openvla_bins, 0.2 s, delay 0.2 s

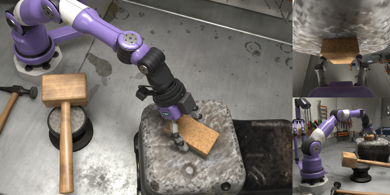R 102 83 725, 44 73 52, 55 -68 48, 61. Camera 1732, 4 -55 -83

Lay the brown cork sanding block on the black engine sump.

128 128 128 128 128 128 255
